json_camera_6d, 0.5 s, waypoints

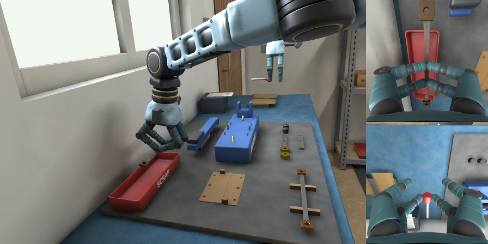R 355 -175 1006, 10 95 30, -35 31 -88, 57, tips 19 -37 131, 19 37 131, -19 16 131, -19 -16 131. L -53 73 654, -8 93 37, 93 20 -31, 0, tips 18 7 109, 19 -8 109, -19 -8 109, -19 7 109. Base. Camera 336, -10 -95 -30
{"right": {"position": [0.355, -0.175, 1.006], "rotation": [0.933, 0.016, -0.359, -0.346, 0.315, -0.884], "gripper": 0.057, "thumb": [0.019, -0.037, 0.131], "index": [0.019, 0.037, 0.131], "middle": [-0.019, 0.016, 0.131], "ring": [-0.019, -0.016, 0.131]}, "left": {"position": [-0.053, 0.073, 0.654], "rotation": [0.356, -0.320, 0.878, 0.931, 0.198, -0.305], "gripper": 0.000, "thumb": [0.018, 0.007, 0.109], "index": [0.019, -0.008, 0.109], "middle": [-0.019, -0.008, 0.109], "ring": [-0.019, 0.007, 0.109]}, "base": [0.000, 0.000, 0.000]}

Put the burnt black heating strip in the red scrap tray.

{"right": {"position": [0.355, -0.175, 1.006], "rotation": [0.933, 0.015, -0.360, -0.346, 0.315, -0.884], "gripper": 0.058, "thumb": [0.019, -0.037, 0.131], "index": [0.019, 0.037, 0.131], "middle": [-0.019, -0.001, 0.124], "ring": [-0.019, 0.001, 0.124]}, "left": {"position": [-0.101, 0.108, 0.633], "rotation": [0.356, -0.317, 0.879, 0.926, 0.243, -0.288], "gripper": 0.001, "thumb": [0.018, 0.004, 0.106], "index": [0.019, -0.003, 0.105], "middle": [-0.019, -0.003, 0.105], "ring": [-0.019, 0.003, 0.105]}, "base": [0.000, 0.000, 0.000]}
